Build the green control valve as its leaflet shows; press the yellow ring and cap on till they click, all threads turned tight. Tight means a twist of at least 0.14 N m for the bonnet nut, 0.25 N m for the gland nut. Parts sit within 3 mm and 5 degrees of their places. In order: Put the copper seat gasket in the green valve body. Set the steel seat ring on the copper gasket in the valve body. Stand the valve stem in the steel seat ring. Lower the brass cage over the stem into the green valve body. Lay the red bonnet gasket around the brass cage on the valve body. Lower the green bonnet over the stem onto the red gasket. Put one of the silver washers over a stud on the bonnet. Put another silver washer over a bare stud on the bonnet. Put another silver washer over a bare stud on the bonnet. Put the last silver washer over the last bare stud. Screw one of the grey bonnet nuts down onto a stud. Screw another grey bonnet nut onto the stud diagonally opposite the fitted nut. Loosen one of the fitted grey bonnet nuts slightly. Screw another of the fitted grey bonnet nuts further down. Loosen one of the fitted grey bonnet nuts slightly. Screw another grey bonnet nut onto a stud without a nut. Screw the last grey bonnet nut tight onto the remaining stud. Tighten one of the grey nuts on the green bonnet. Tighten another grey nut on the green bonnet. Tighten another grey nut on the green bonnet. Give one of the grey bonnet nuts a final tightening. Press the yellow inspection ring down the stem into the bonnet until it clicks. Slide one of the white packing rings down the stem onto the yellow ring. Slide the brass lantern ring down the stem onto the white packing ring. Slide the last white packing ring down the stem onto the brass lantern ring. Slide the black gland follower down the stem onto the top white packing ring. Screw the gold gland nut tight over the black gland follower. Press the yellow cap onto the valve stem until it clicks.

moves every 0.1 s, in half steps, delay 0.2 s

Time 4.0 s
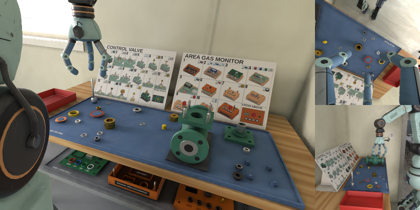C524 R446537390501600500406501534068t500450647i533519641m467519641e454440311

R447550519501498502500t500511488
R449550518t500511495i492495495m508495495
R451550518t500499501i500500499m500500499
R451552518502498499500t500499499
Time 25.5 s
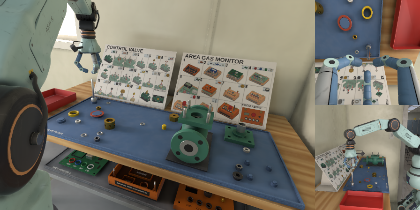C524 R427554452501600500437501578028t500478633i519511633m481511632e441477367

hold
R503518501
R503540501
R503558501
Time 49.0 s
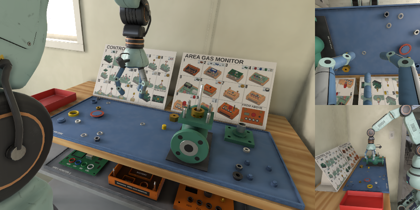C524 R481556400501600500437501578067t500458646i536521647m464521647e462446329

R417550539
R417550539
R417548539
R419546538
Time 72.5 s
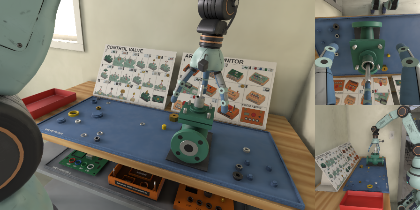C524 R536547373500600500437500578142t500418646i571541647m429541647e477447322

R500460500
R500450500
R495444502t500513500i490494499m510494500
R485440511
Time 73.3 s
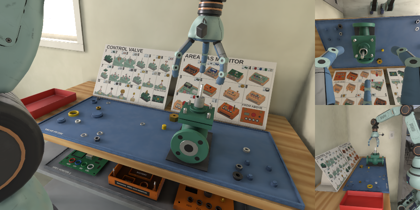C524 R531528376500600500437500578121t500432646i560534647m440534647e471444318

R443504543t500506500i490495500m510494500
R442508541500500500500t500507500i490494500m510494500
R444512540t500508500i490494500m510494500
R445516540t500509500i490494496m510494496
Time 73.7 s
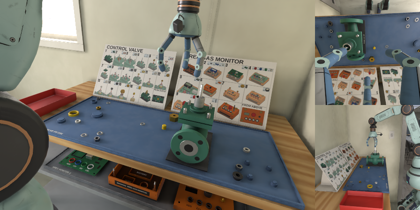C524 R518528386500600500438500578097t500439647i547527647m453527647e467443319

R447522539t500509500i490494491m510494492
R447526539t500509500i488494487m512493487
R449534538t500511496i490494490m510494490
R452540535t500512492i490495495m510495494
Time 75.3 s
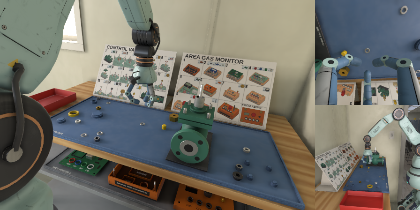C524 R491571406500600500437500578028t500477633i518511633m481511632e468454341

R500546500
R499536498
R499522498
hold
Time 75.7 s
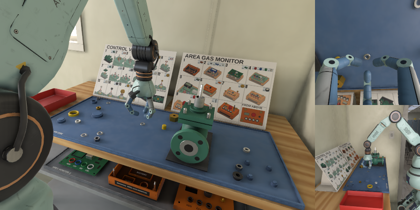C524 R491583406500600500437500578028t500478633i519511633m481511632e470459347

R500502500
hold
hold
hold
R503518501
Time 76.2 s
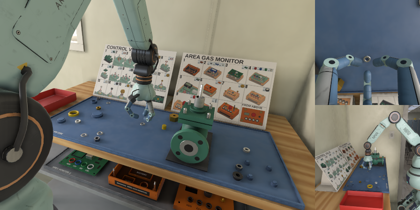C524 R491585406500600500437500578028t500478633i519511633m481511632e470460349

R503536501
R503536501
R501526502
R499514498
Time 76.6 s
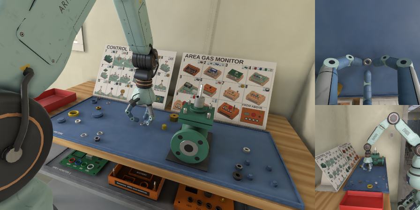C524 R491590406500600500437500578028t500478633i519511633m481511632e471462351

hold
hold
Rt500505500i496497500m504498500
hold
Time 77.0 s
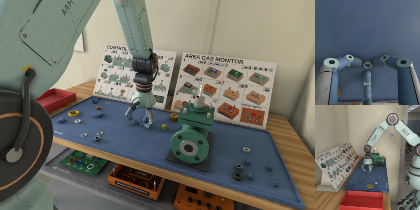C524 R491592406500600500437500578028t500478633i519511633m481511632e472464352

Rt500505500i495497500m504498500
Rt500504500i495497500m504498500
Rt500504500i495497500m504498500
Rt500504500i495497500m504498500
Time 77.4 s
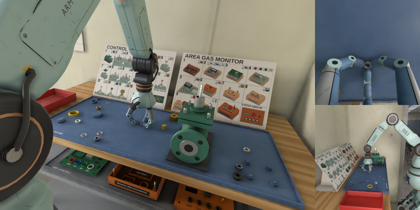C524 R491592406500600500437500578018t500484633i514508633m485509633e472464352

Rt500500499i498499498m502499499
Rt500502497i495497496m504497496
Rt500503497i495497495m505497496
hold
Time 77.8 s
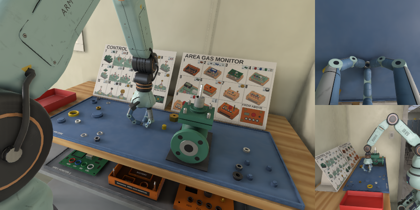C524 R491592406500600500437500578014t500485633i512507634m486508633e472464352

hold
R500488500
R500476500i495498497
R500458500500498500500
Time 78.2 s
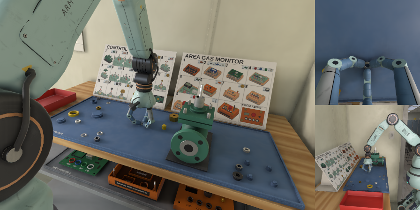C524 R491592406500600500437500578014t500485633i512507633m486508633e472464352

R503442497500496500500
R513424485500494500500
R525416473500492500500
R537416460500490500500
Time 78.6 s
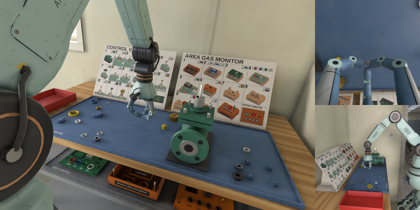C524 R492581406500600501436500577014t500485633i512507633m486508633e470460348

R546424447498488501500
R556436438498488501500
R560446434498486501500
R561452431499486498500
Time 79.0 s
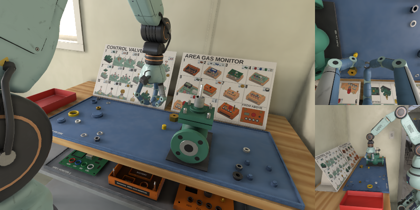C524 R500564395500600501430499571014t500485633i512507633m486508633e469450334

R564456428499486498500
R562460428498486501500
R560466434498488501500
R552480444497490499500
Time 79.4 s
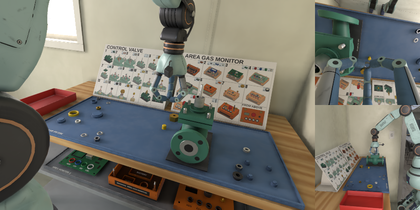C524 R514553380500600501423499563014t500485633i512507633m486508633e469445322

R538492457497492499500
R519498478
R506500495
R502500499499500498500
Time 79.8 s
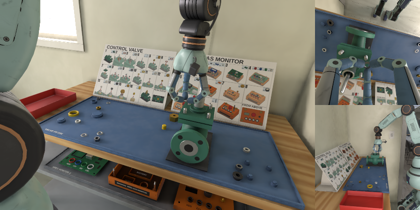C524 R523549369499600501419499558014t500485633i512507633m486508633e469443317

R500500500
Rt500503498i496497498m506498496
hold
hold
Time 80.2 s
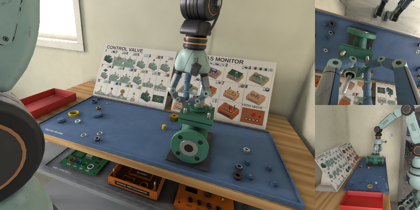C524 R524549368500600500418500558014t500485633i512507633m486508633e469443317

hold
hold
R501502502
hold
hold
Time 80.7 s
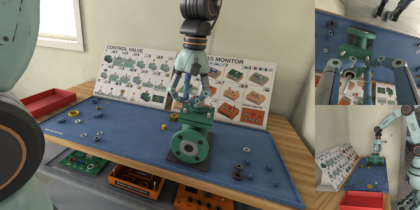C524 R524549368500600500418500558014t500485633i513507633m487508633e469443317

hold
R500516500
R500532500
R500532500
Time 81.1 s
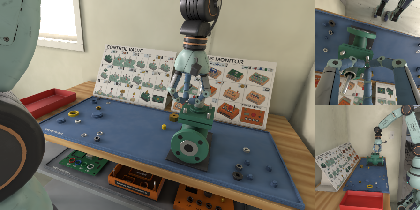C524 R524549369500600500418500558014t500485633i513507633m487508633e469443317

R500524500i495498496m505496496
R500518500
R500516500
R500510500
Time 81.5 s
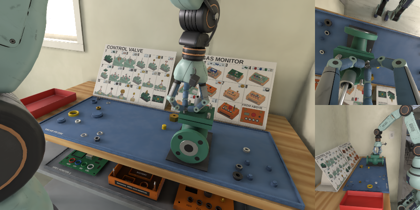C524 R524555369500600500418500558014t500485633i513507633m487508633e471445320

hold
hold
Rt500502498i496498498m504498497
Rt500501499i499499499m501499499
Rt500499500i501501500m499501500
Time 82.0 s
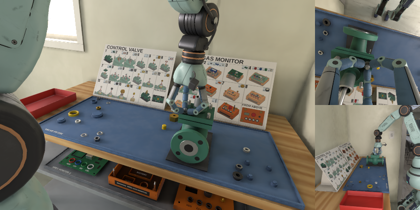C524 R524558369500600500418500558014t500484633i513507633m486507633e472445320

Rt500497500i503502500m497502500
Rt500496500
Rt500498500i503502500
hold
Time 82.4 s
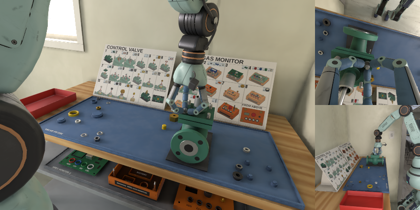C524 R524558369500600500418500558017t500483633i513507633m485508632e472445320

hold
R500486500
R496470502t500497500i503502500m498502500
R480464504500496500500
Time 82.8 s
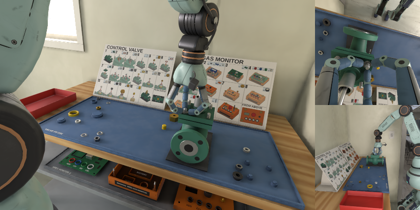C524 R524557369500600500418500558022t500481633i516509633m483509633e472445320

R457470511500492500500
R430500516500488500500
R412530519500486500500
R405546523500486500500
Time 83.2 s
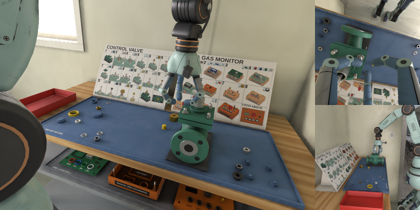C524 R520551370500600500417500555027t500478633i519511633m481511633e468443317

R408548524501486502500
R409550523501484502500
R409550521501484502500
R409550521501486502500
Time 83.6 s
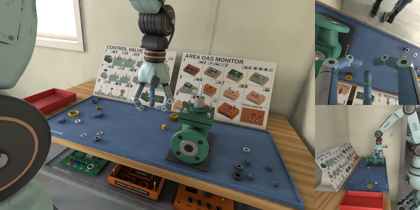C524 R497561375501600500410501545028t500478633i519511633m481511633e463442318

R407552522501486502500
R409550523501484502500
R409550523501484502500
R409550523501486502500
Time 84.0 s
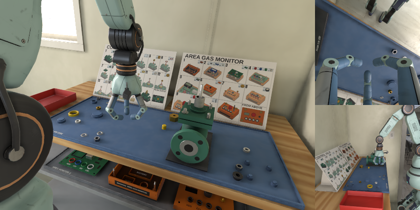C524 R477572380501600500406501534028t500478633i519511633m481511633e461444324

R419546521501488502500
R435536516501490502500
R450526511501492502500
R474514505
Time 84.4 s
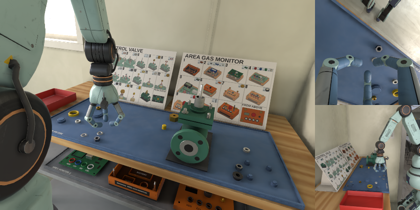C524 R458583385501600500403501524028t500478633i519511633m481511633e457448334

hold
R500502500
hold
R501502502
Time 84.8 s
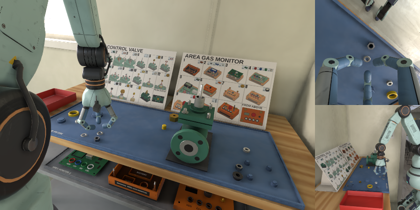C524 R453585386500600500402500521028t500478633i519511633m481511633e455450338

R501518502
R501534502
R501534502
R500526500
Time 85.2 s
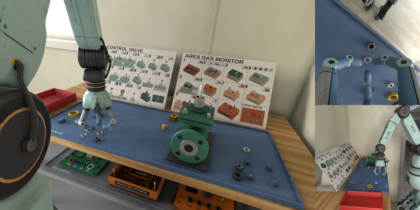C524 R453588386500600500402500521028t500478633i519511633m481511633e455451339

R502514499
hold
R500500500
Rt500506500i496498500m504497500
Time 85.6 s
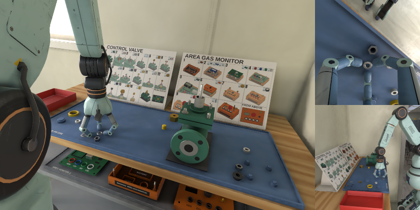C524 R453593386500600500402500521028t500478633i519511633m481511632e455454344

hold
Rt500505500i496498500m504497500
Rt500504500i496498500m504497500
Rt500503500i496498500m504498500
Rt500504500i496497500m504498500
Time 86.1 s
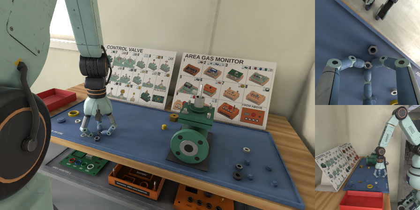C524 R453593386500600500402500521018t500484633i516509633m485509633e455454344

Rt500500499i499499499m501500499
Rt500502498i496498497m504498497
Rt500503497i495497496m505497496
Rt500503498
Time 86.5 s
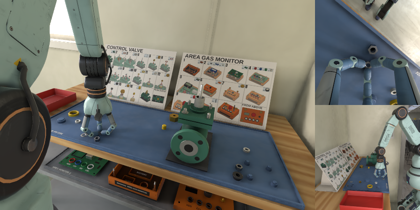C524 R453592386500600500402500521014t500486633i514508633m487507633e455454344

hold
hold
R500490500
R500476500
R502458499
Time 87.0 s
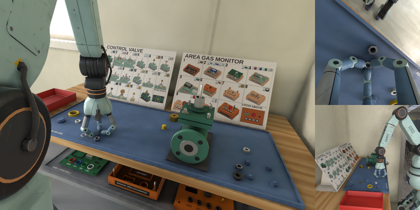C524 R453593386500600500402500521014t500486633i514508633m487507633e455454344

R506444499500504500500
R522428495500512500500
R541420488500516500500
R559420485500520500500
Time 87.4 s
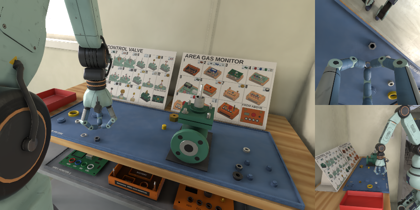C524 R454584386500600500403500522014t500486633i514508633m487507633e455450337

R571428482500522500500
R579436480497522499500
R584442478497524499500
R589446478499524498500
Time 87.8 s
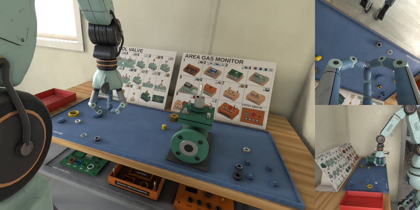C524 R464569383500600501406499534014t500486633i514508633m487507633e457443321

R588450476499524498500
R591454477499526498500
R594456476497524499500
R592458476497524499500
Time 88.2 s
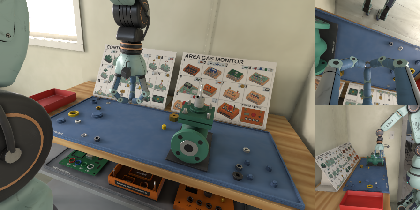C524 R485554377500600501415499553014t500486633i514508633m487507633e458440312

R592458476499526498500
R594458476499524498500
R597458477499524498500
R595460477499526498500
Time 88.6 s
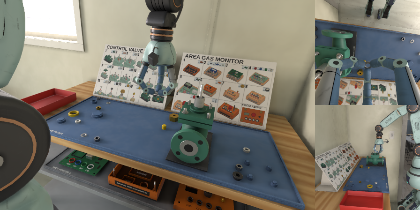C524 R505544372500600501427499568014t500486633i514508633m487507633e460440311

R594462476499526498500
R596472475499524498500
R592490476499524498500
R567534483499522498500
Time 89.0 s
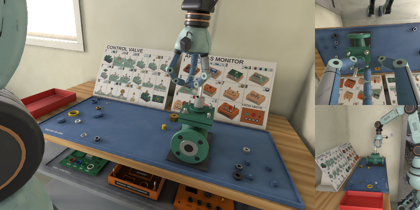C524 R526535366500600501441499581014t500486633i514508633m487507633e465441313

R537570490499518498500
R514574496499512498500
R502560499500508500500
R498534501
